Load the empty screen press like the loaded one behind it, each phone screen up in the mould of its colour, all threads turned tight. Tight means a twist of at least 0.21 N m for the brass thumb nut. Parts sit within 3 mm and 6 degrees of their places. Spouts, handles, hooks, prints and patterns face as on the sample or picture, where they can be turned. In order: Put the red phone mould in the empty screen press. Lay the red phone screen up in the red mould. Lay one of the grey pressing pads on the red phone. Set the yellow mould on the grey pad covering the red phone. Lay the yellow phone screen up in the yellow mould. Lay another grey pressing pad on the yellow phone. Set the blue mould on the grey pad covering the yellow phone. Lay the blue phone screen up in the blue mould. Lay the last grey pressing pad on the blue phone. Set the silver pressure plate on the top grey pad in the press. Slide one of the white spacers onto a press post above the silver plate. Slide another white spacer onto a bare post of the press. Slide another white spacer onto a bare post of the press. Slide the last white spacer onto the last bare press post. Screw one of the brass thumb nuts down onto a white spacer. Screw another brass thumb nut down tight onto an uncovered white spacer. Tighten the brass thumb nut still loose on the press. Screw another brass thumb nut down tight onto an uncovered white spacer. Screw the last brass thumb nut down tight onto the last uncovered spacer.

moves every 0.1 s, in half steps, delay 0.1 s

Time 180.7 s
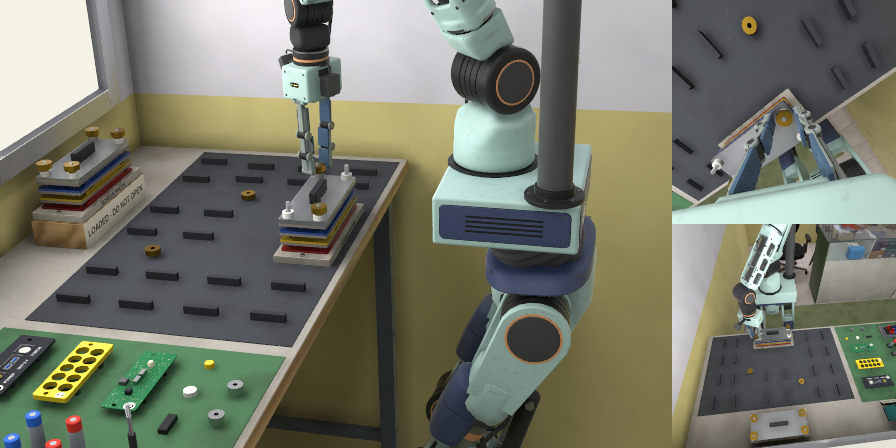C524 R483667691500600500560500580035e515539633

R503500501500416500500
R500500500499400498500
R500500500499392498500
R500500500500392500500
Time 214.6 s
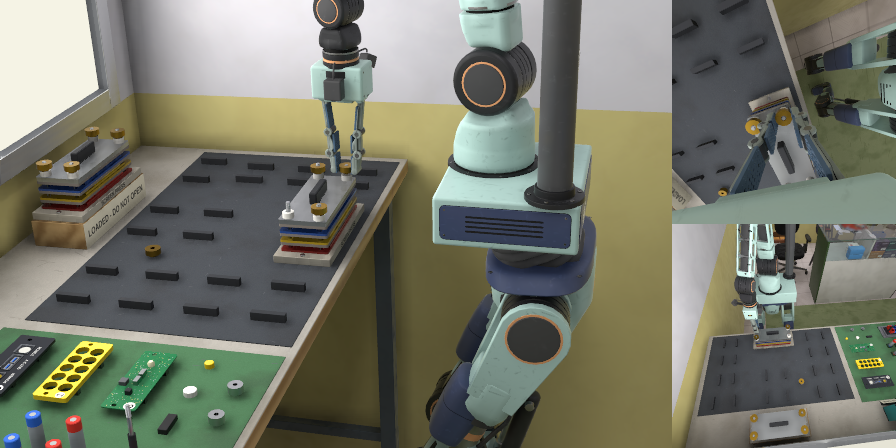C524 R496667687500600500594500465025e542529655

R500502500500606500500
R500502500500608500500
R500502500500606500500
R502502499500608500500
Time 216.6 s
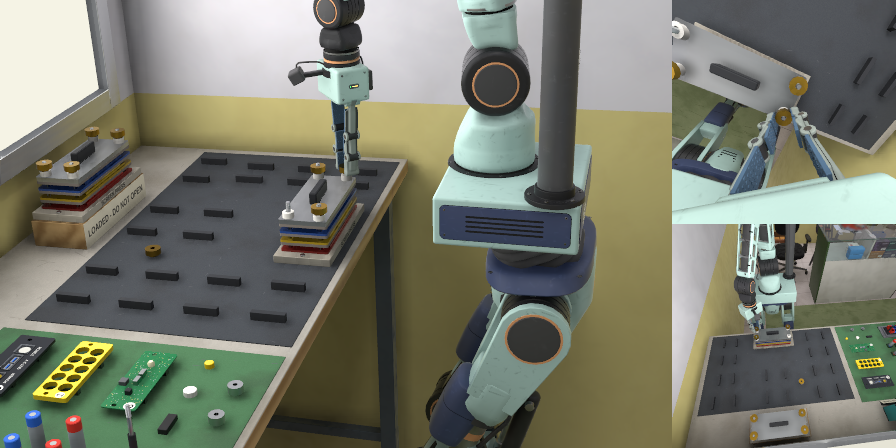C524 R497667688500600500460500592025e540530652

R494500499499608503500e489500490
R494500499498604501500
R494500499500576500500e485502483
R496500498500548500500e479506470
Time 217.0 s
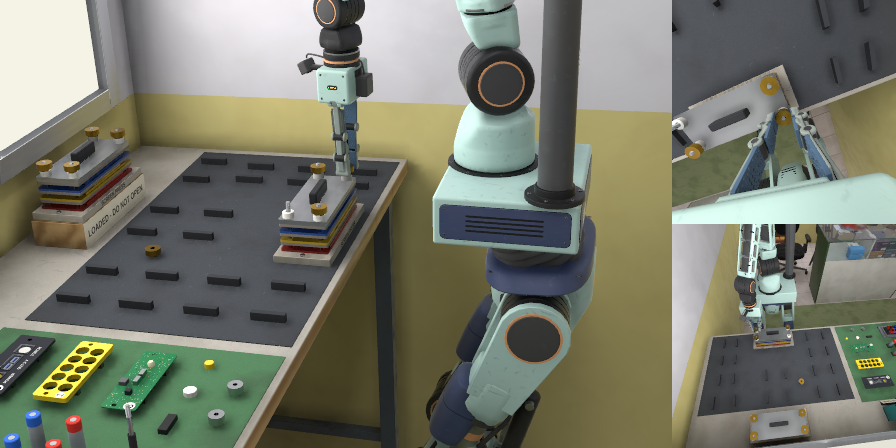C524 R497667687501600500547500588025e538530651

R497500499501530502510e475506464
hold
R497500499500494500500e489504486
R498500501500470500500e493502493
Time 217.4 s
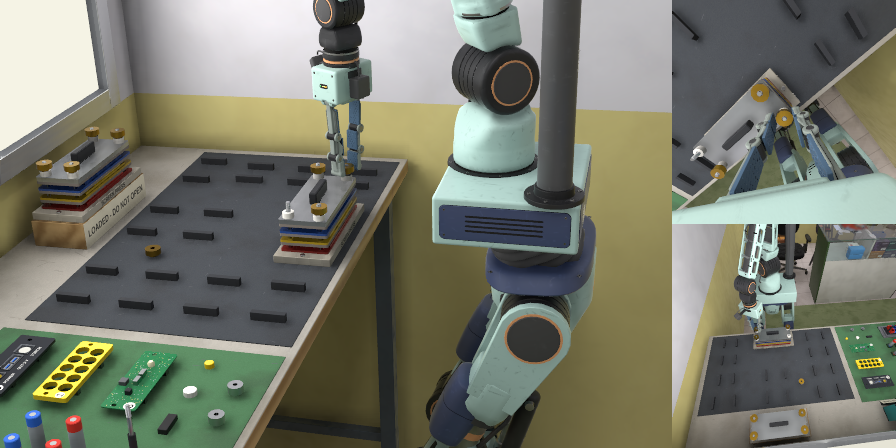C524 R496667687500600500567500574034e535530645

R500500500500446500500
R500500500500418500500
R500500500500398500500
R500500500500392500500
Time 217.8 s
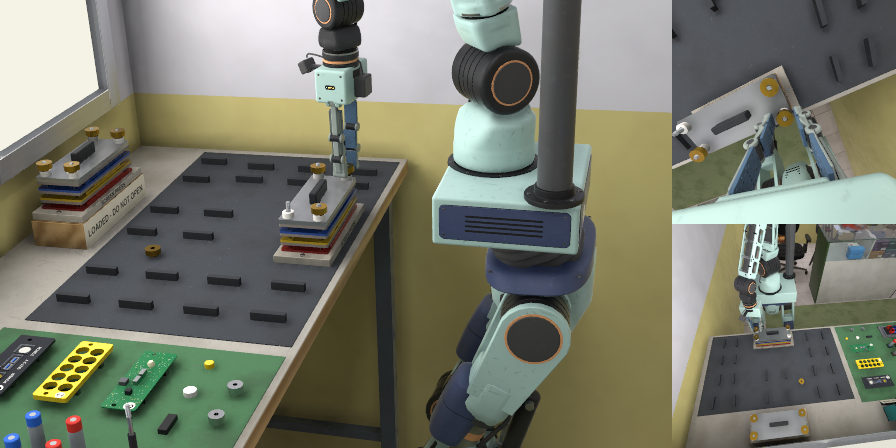C524 R496667687500600500534500594035e535530645

R500500500500392500500
R500500500500390500500
R500500500500390500500
R500500500500390500500
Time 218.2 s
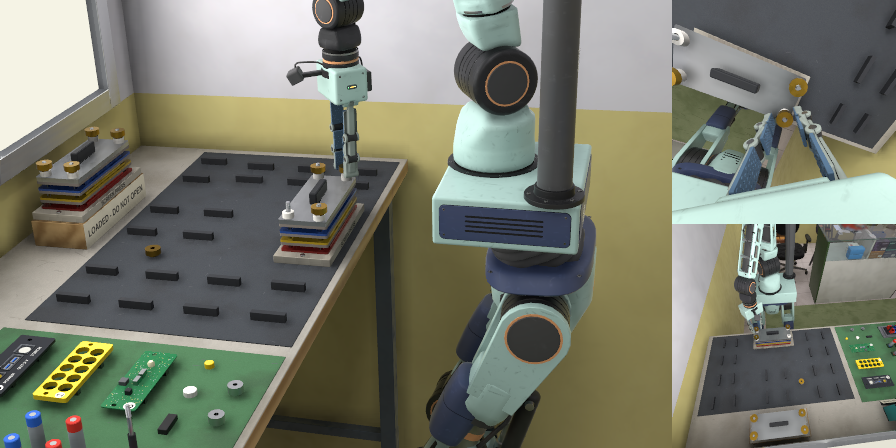C524 R496667687500600500454500589035e537530648

R500500500500388500500
R500500500500392500500
R500500500500390500500
R500500500500390500500
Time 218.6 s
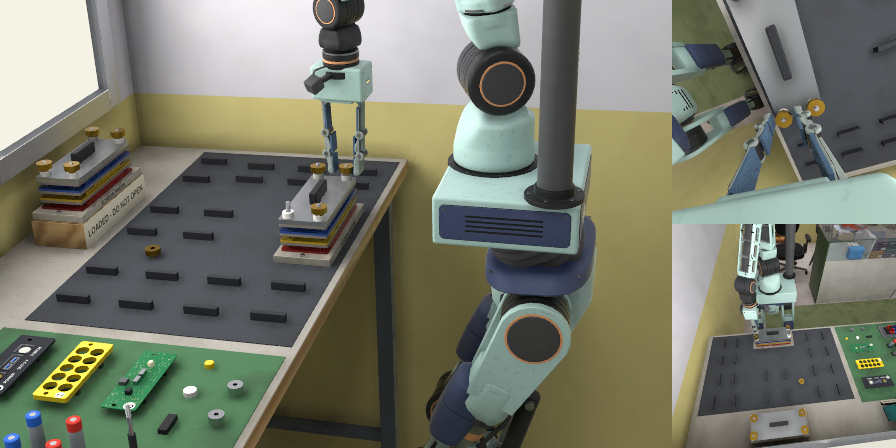C524 R496667687500600500403500525035e539530650

R500500500499392498500
R500500500499390498500
R500500500500390500500
R500500500500388500500
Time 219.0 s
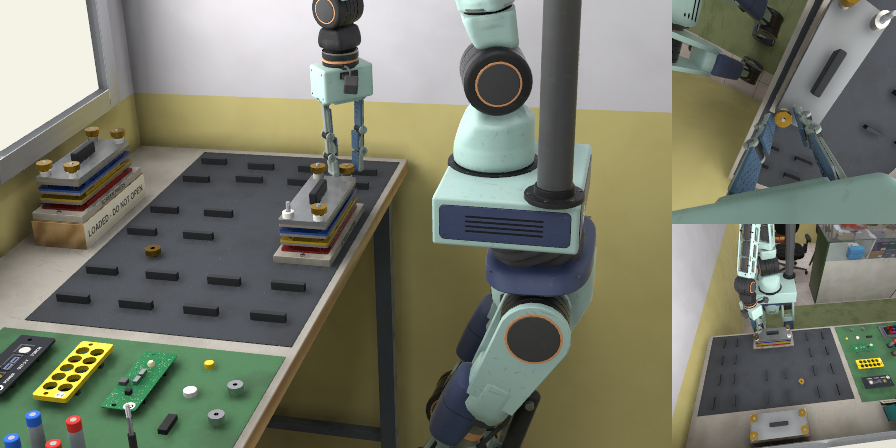C524 R496667687500600500416500446035e539530652

R500500500500390500500
R500500500500390500500
R500500500500392500500
R500500500500390500500
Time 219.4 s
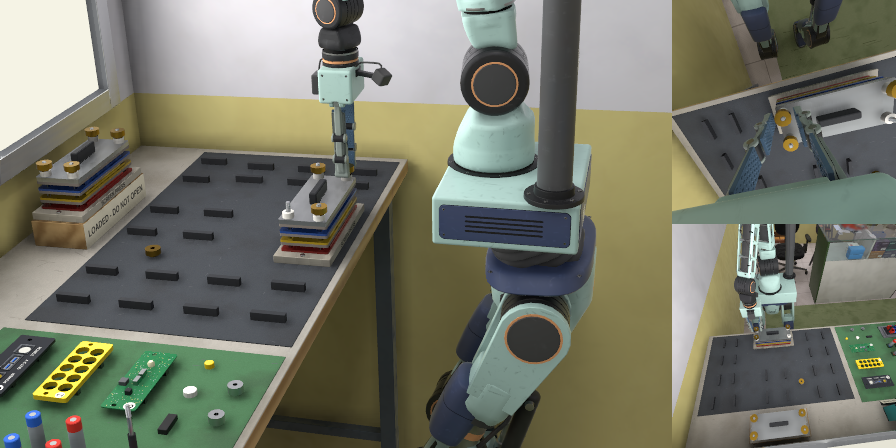C524 R496667687500600500485500401035e540529653

R500500500500390500500
R500500500500388500500
R500500500500390500500
R500500500500392500500
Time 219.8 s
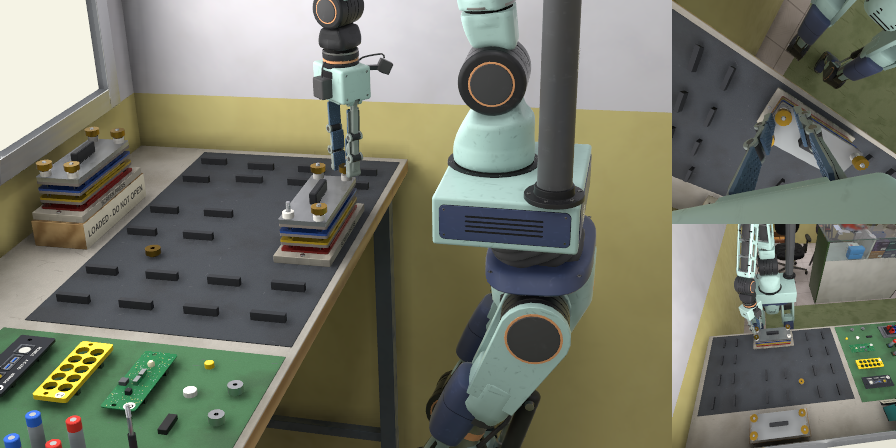C524 R496667687500600500563500423035e541529653

R500500500500392500500
R500500500500390500500
R500500500500390500500
R500500500500390500500
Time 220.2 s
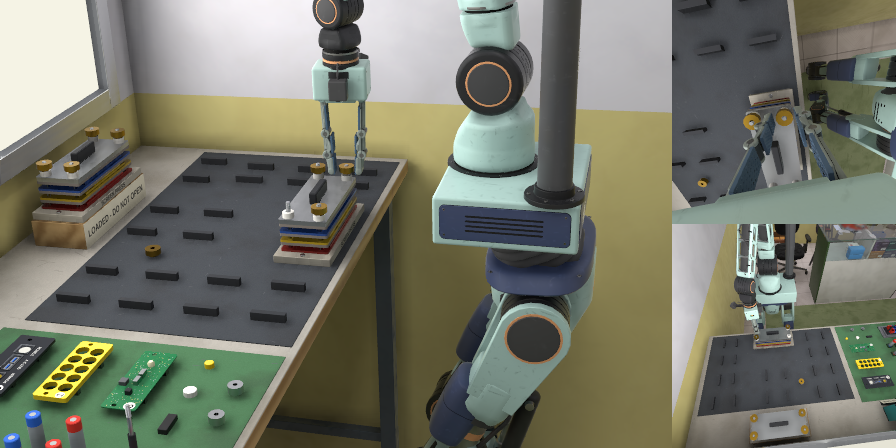C524 R496667687500600500600500495035e541529654

R500500500500398500500
R500500500500420500500
R500500500500442500482
R501500502501470502500
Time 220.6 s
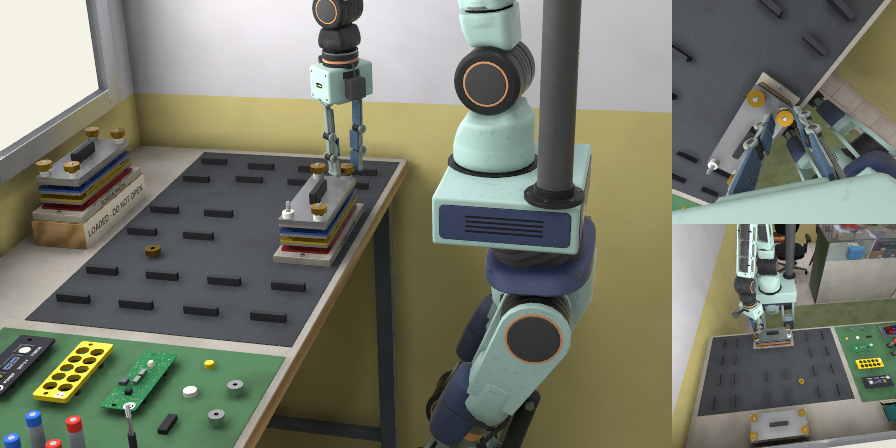C524 R496667687500600500577500563035e541529655

R499498503
R498498501500498500500
hold
hold
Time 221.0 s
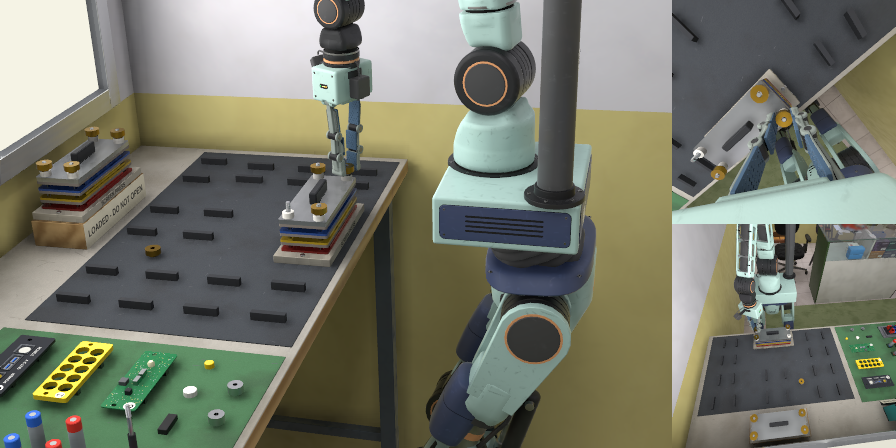C524 R496667688500600500568500574025e542529655

hold
R498498501500500500490
hold
hold
R498498501500526500500
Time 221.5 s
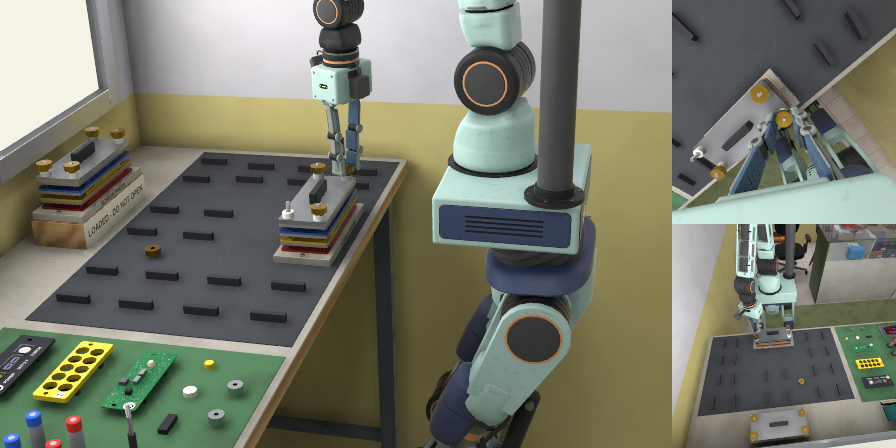C524 R496667688500600500568500574025e542529655

R498498501500554500500
R498498501500580500500
R498498501500600500500
R498498501500610500500
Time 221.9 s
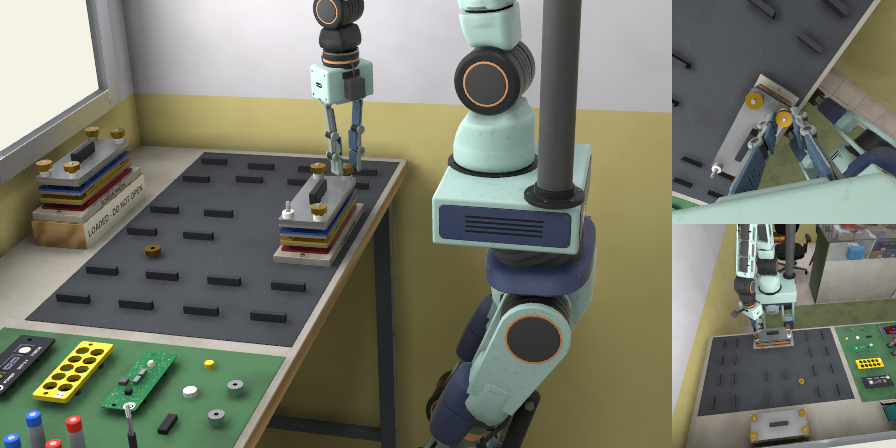C524 R496667688500600500589500546025e541529655

R498498501500610500500
R498498501500614500500
R498498501500614500500
R498498501500610500500
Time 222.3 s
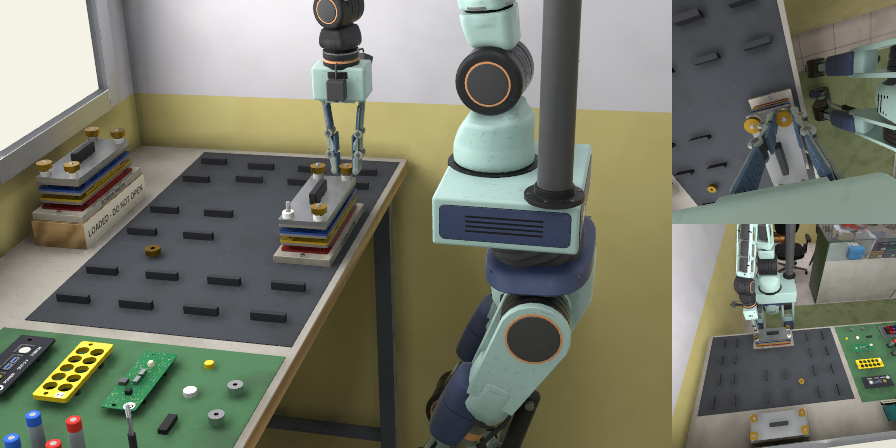C524 R496667688500600500597500475025e541529654

R497498499500610500500
R497498499500610500500
R498498501500612500500
R498498501500612500500
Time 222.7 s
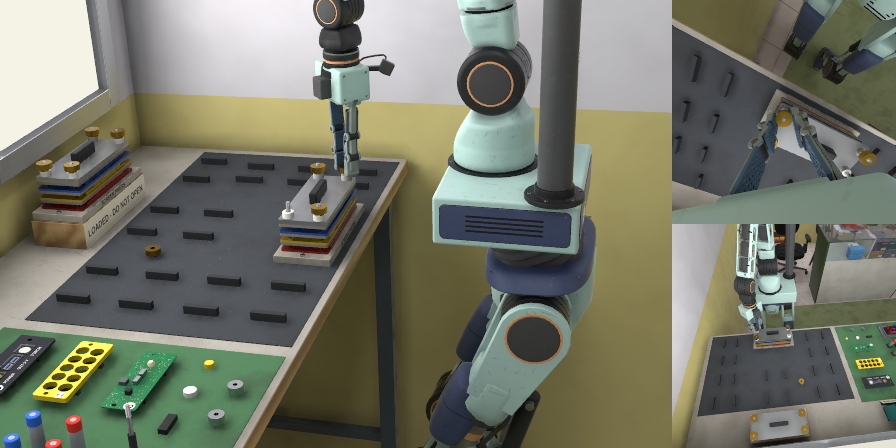C524 R496667688500600500537500407025e541529654

R498498501500614500500
R498498501501612502500
R498498501501612502500
R498498501500610500500
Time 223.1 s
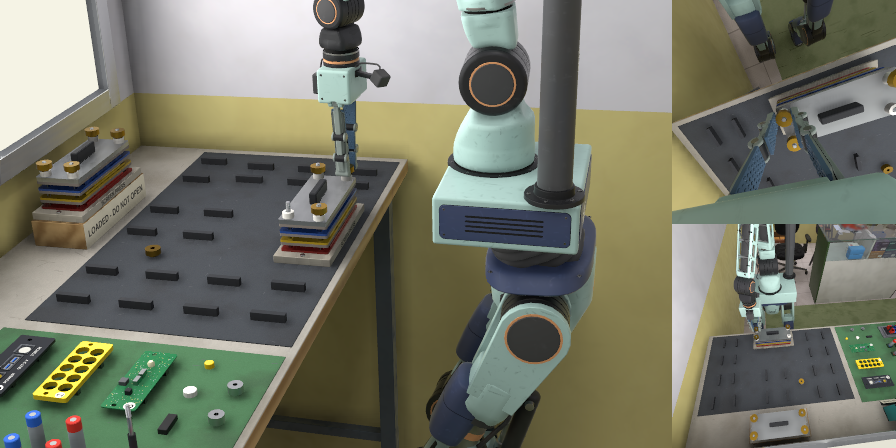C524 R496667688500600500456500410025e540529653

R498498501500610500500
R498498501500610500500
R498498501500610500500
R498498501500612500500
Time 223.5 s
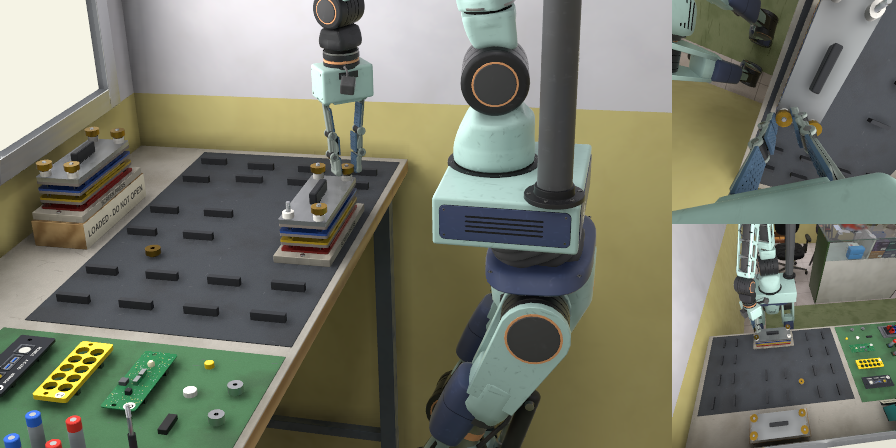C524 R496667688500600500404500472025e540530652

R498498501500610500500
R498498501500608500500
R498498501500612500500
R498496501500610500500
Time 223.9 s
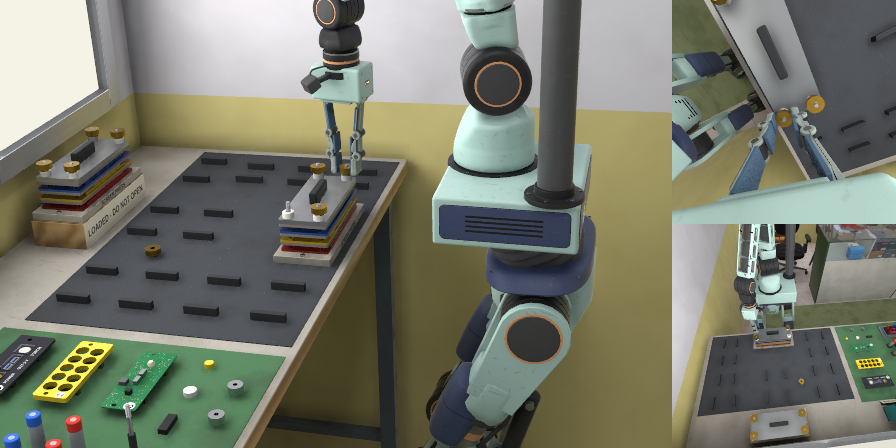C524 R496667688500600500410500544025e539530652

R498496501500610500500
R498496501500612500500
R498496501500612500500
R498496501500612500500
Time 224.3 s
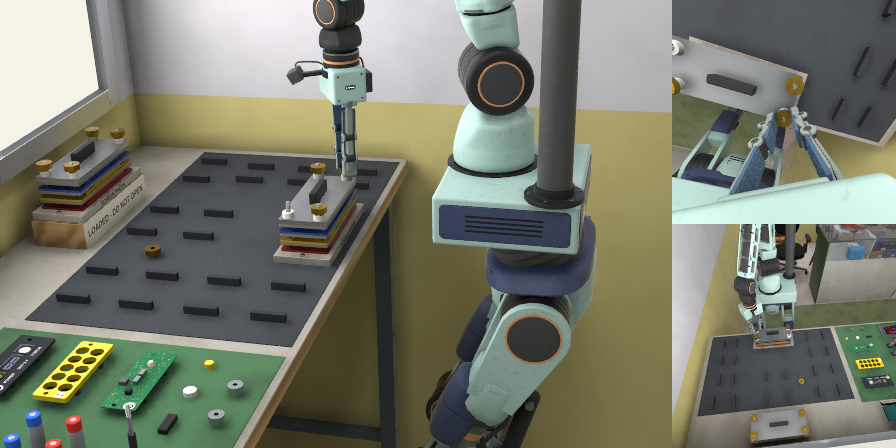C524 R496668688500600500482500598025e538530651

R500496500500604500500
R500496500500576500500
R500496500500548500500
R500498500500534500500e489504479
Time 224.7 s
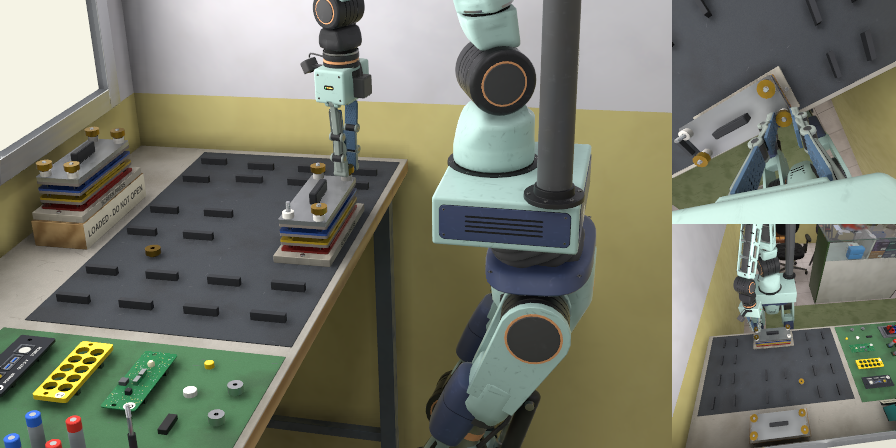C524 R496668688500600500553500585025e537530649

R500496500500526500510e480506468
hold
R500496500502490499500e495500489
R500498500502466499500
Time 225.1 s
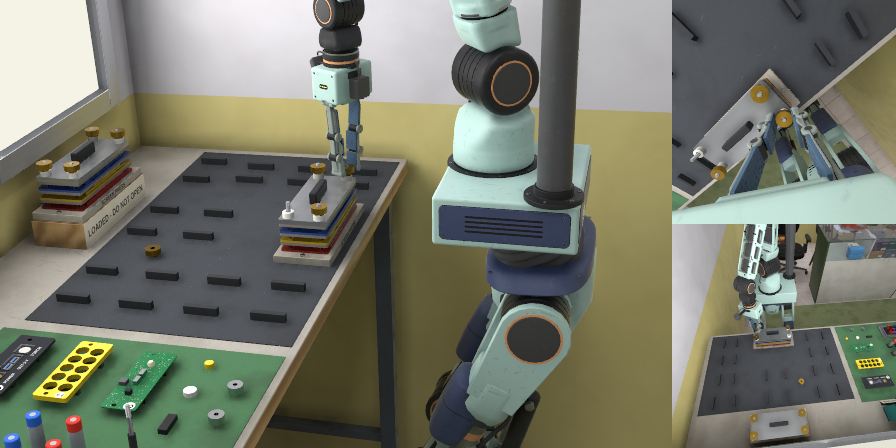C524 R496667688500600500568501574032e534531645

R499502498500440500500
R500502500500414500500
R501500502500396500500
R500500500500392500500
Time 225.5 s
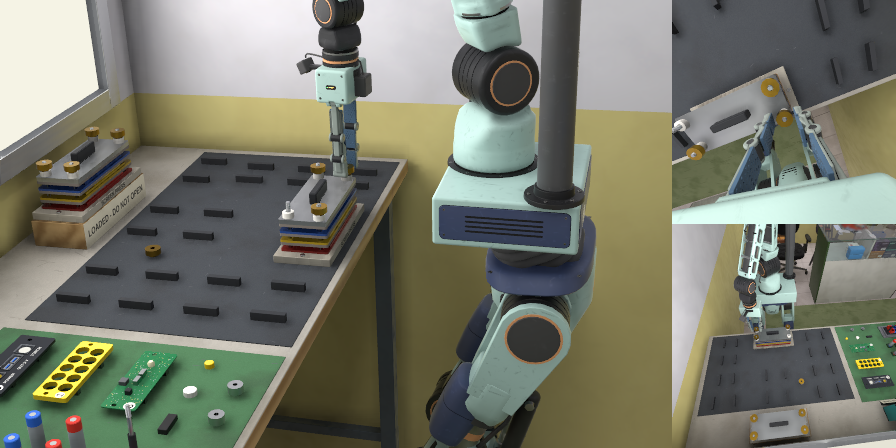C524 R496667688500600500530500595035e535530646

R500500500500390500500
R500500500500390500500
R500500500500392500500
R502500499500390500500
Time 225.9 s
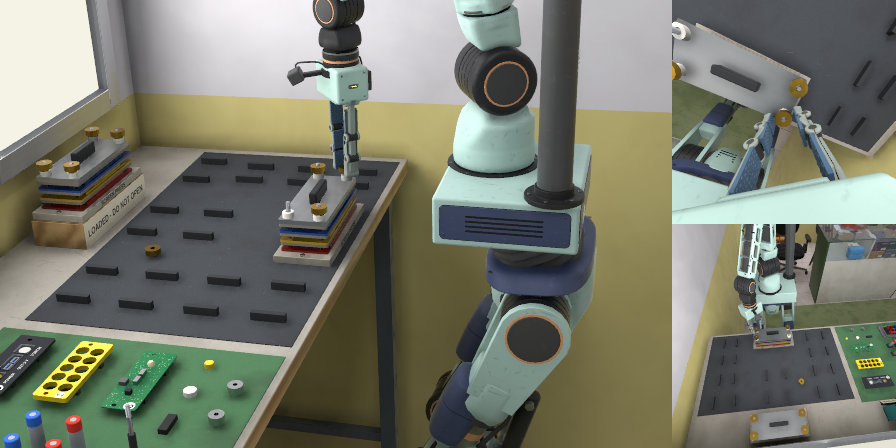C524 R496667688500600500450500586035e538530649

R502500499499388498500
R500500500499390498500
R498500501500392500500
R500498500500388500500
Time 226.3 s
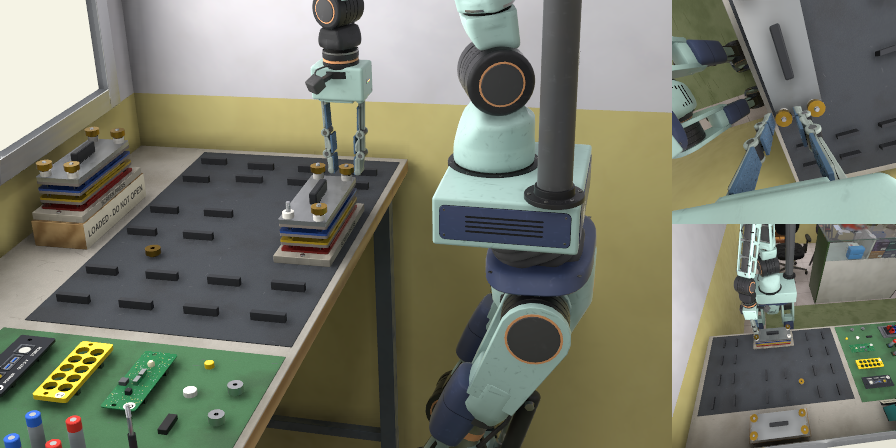C524 R496667688500600500402500522035e538530651

R502498499500390500500
R500500500500390500500
R500502500500392500500
R500500500500390500500
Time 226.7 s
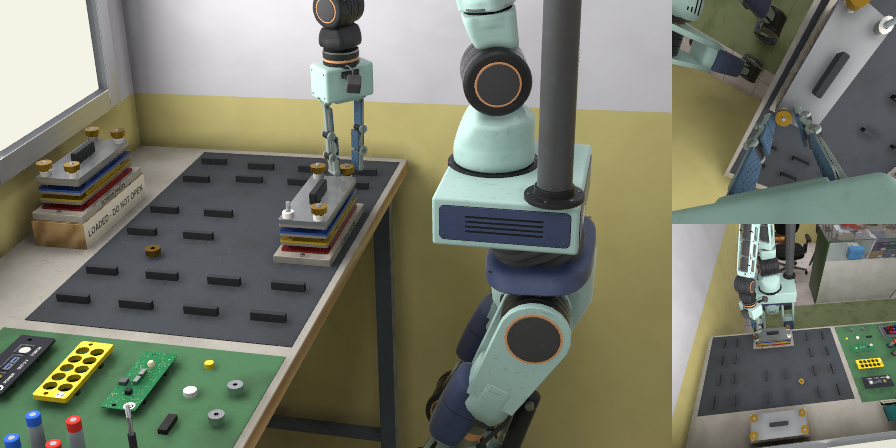C524 R496667688500600500419500442035e540530652

R500500500500390500500
R500500500500392500500
R500500500500392500500
R500500500500388500500
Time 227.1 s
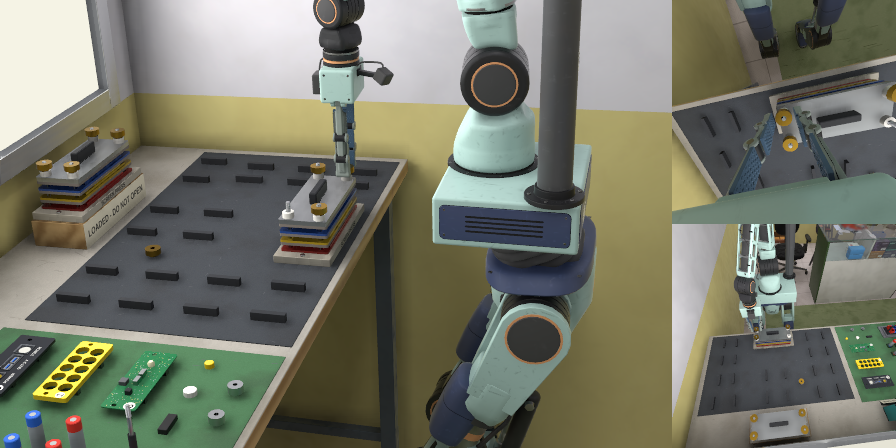C524 R496667688500600500488500401035e540530653

R500500500502390499500
R500500500502392499500
R500500500500390500500
R500500500500390500500
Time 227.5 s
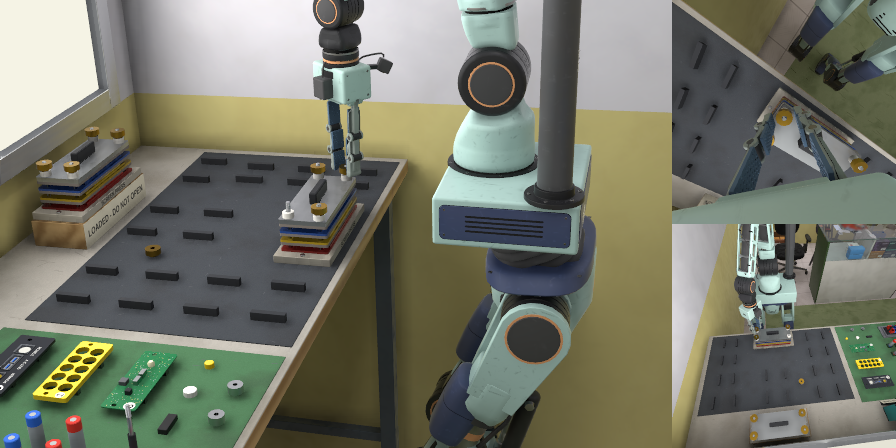C524 R496667688500600500566500425035e541529653

R500500500500390500500
R500500500500390500500
R500500500500388500500
R500500500502390499500
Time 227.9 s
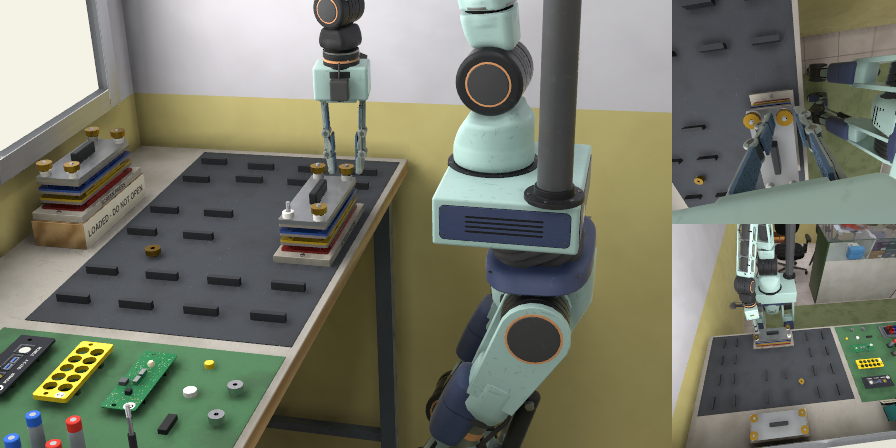C524 R496667688500600500600500499035e541529654

R500500500502402499500
R500500500500424500500
R500500500500450500482
R500502500500476500500
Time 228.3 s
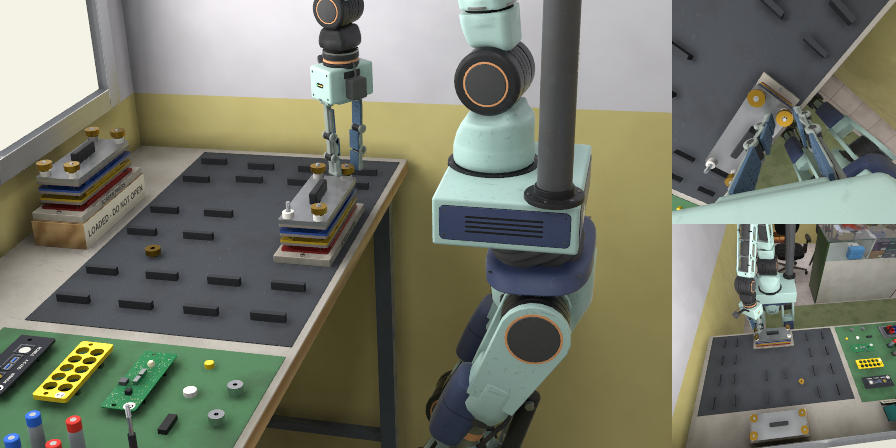C524 R496667688500600500580500561035e542529655

R500502500500492500500
hold
hold
hold
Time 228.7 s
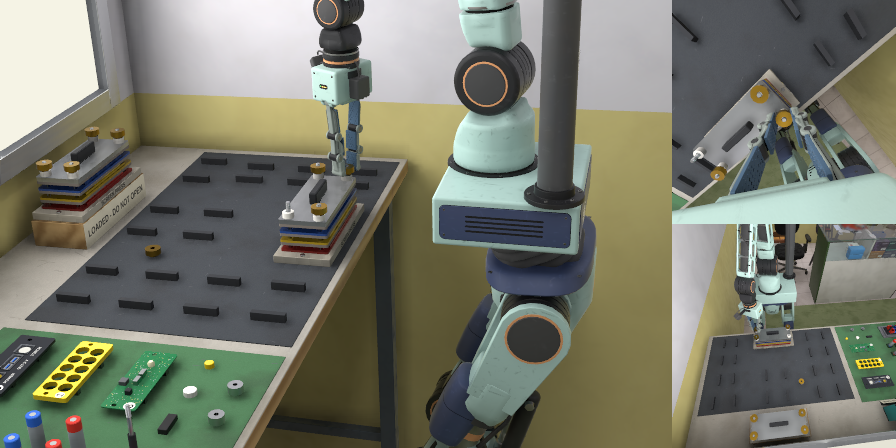C524 R496667688500600500568500573025e542529655

hold
R500500500500524500500
R500500500500552500500
R500500500500580500500
R500500500500600500500
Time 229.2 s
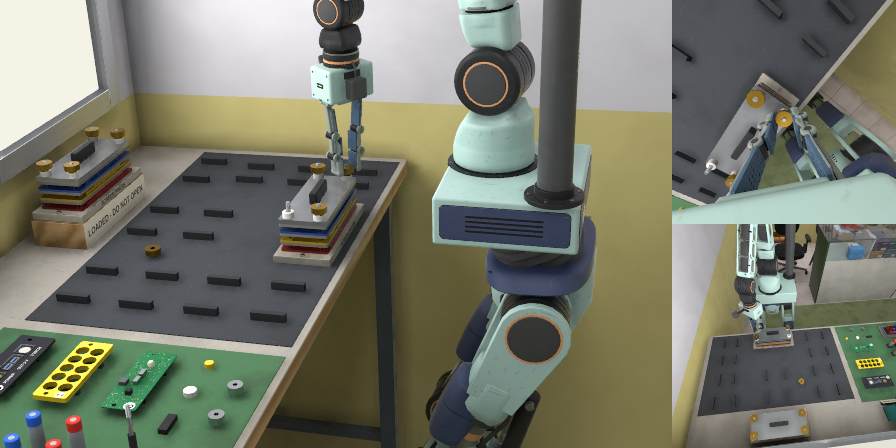C524 R496667688500600500585500553025e542529655

R499500498498610501500
R499500498498610501500
R497500499500610500500
R497500499500610500500
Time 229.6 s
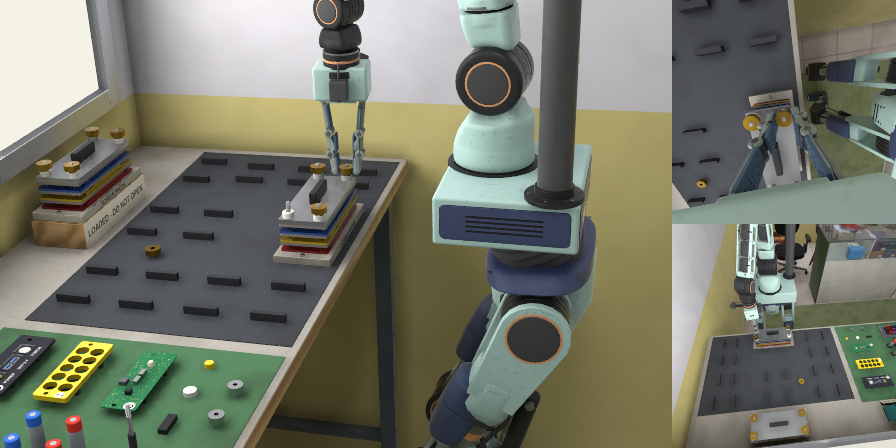C524 R496667688500600500597500474025e541530654

R497500499501610502500
R497500499501610502500
R497500499501608502500
R497500499501612502500
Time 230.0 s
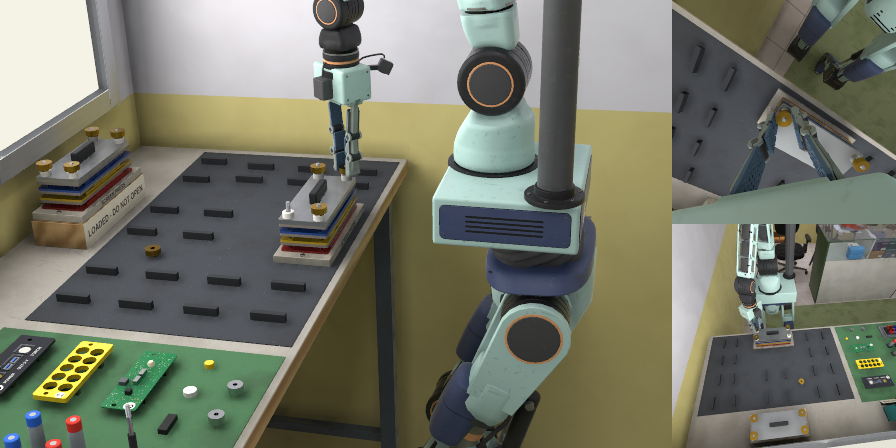C524 R496667688500600500546500411025e541530654

R497500499501610502500
R497500499501610502500
R498500501501610502500
R498500501501610502500
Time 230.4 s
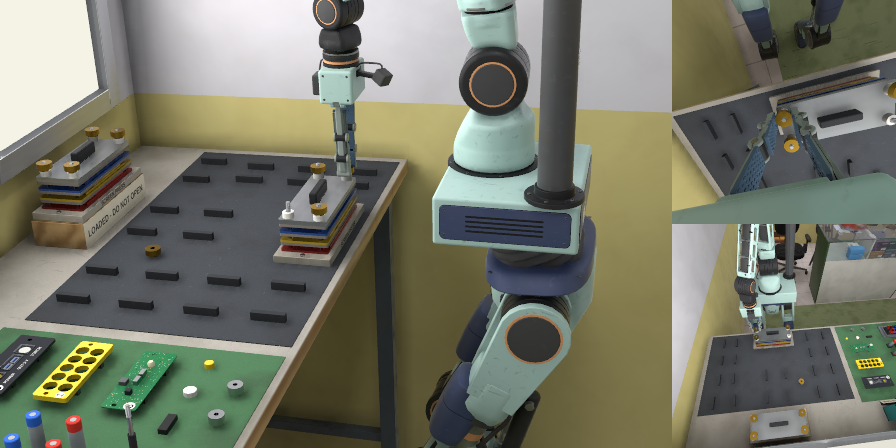C524 R496667688500600500465500406025e540530653

R498500501501610502500
R498500501501610502500
R498500501501610502500
R498500501501610502500
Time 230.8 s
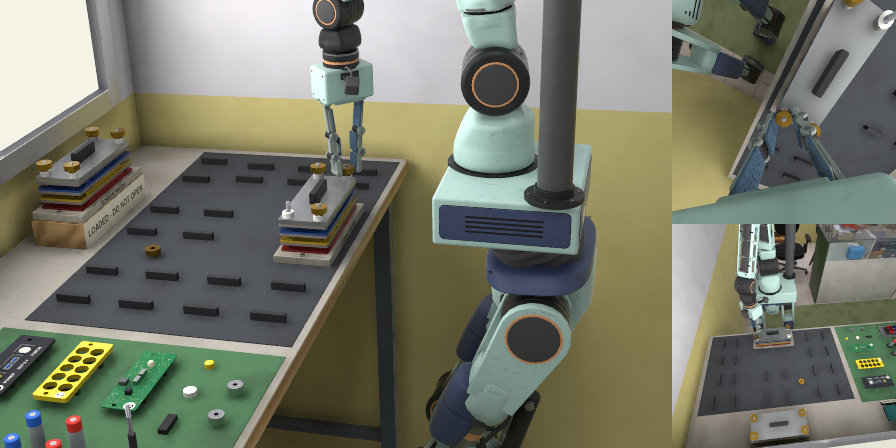C524 R496668687500600500407500463025e540530652

R498500501499608503500
R498500501499610503500
R498500501501610502500
R498500501500608500500
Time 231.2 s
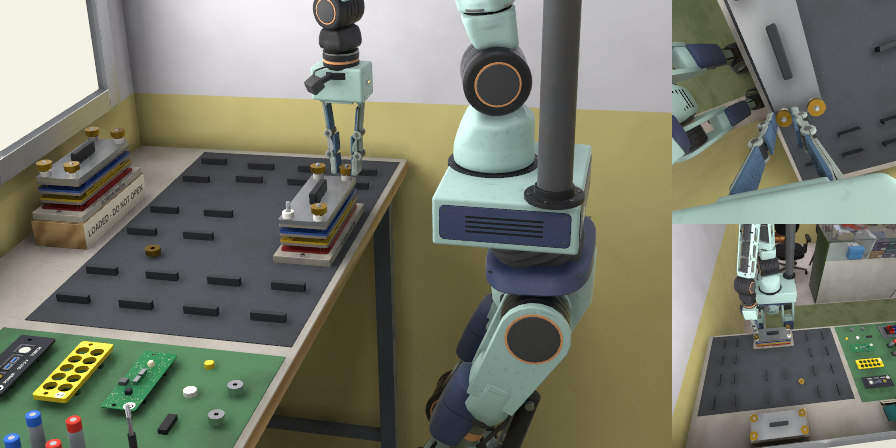C524 R496668687500600500410500544025e539530652

R498498501500612500500
R498498501500610500500
R500498500500610500500
R500498500500610500500
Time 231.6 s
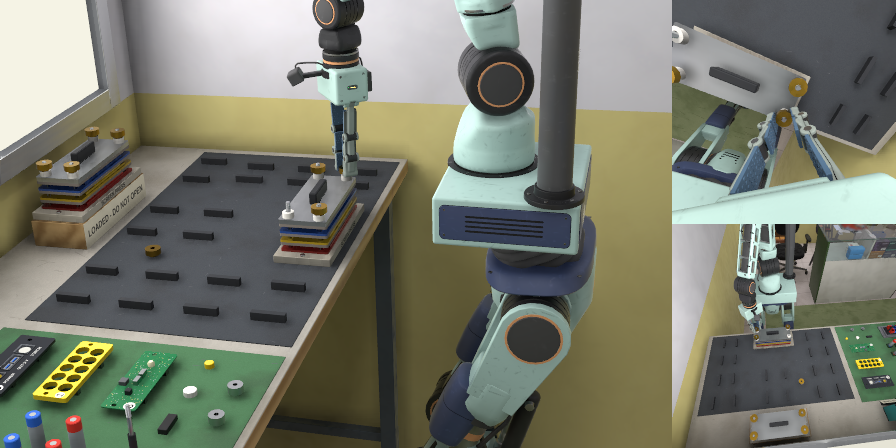C524 R496668688500600500473500596025e538530651

R500498500500608500500
R500498500500604500500
R500498500500582500500
R500498500500556500500e493502488
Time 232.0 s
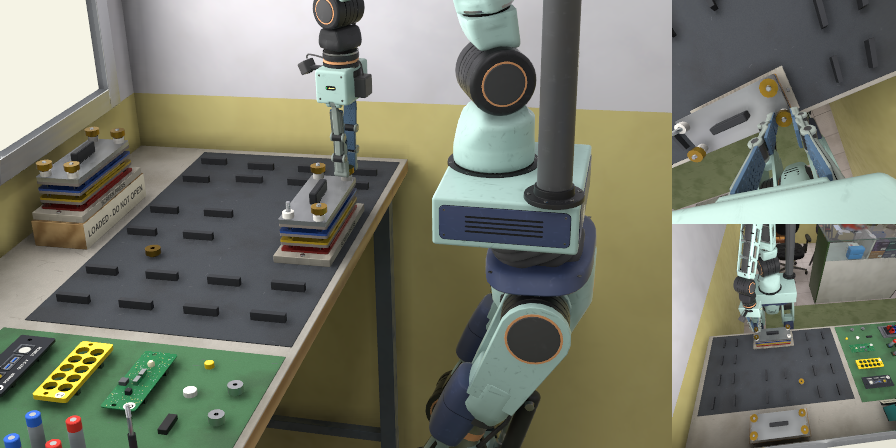C524 R496668688500600500549500587025e537530649

R500498500500538500510e482504474
hold
R500498500502496499500e491502485
R500500500502470499500e495502491
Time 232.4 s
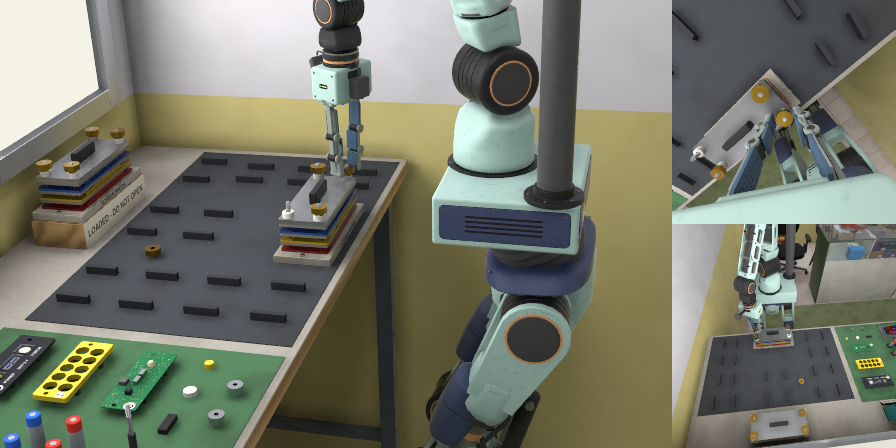C524 R496667688500600500567500575035e535531646

R499502498500446500500
R501502502500420500500
R501500502500400500500
R500498500500390500500
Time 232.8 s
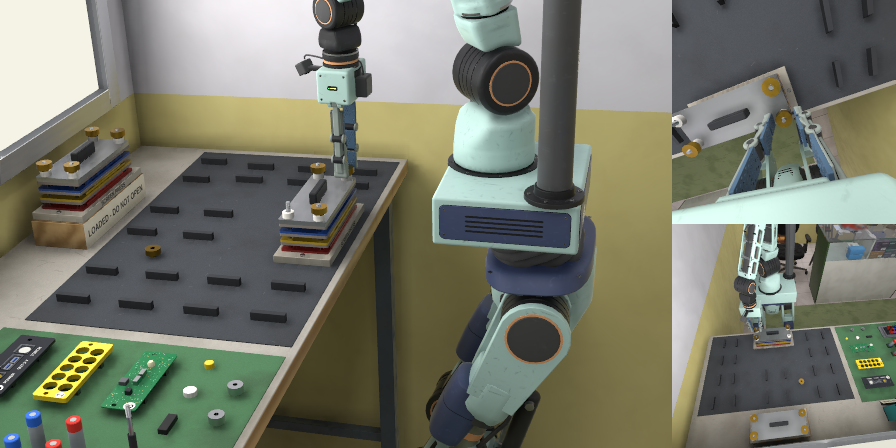C524 R496668688500600500524500597035e535530646

R500500500500390500500
R500500500500388500500
R502500499500388500500
R502500499500392500500
